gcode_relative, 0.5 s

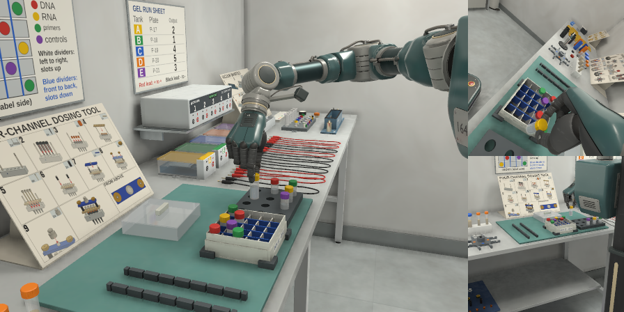R 434 -248 144, 0 -3 -100, 29 96 -3, 9, tips 15 28 124, 16 59 126, 7 45 63, -10 41 57, -22 41 51. Camera 420 603 439, 6 -96 -28, -100 -6 -2

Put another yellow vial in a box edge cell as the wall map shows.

G91 G1 X-1.5 Y18.4 Z-15.5 A-0.5 B-0.1 C0.0 S0.0
M100 (ring) -0.2 2.1 -1.2
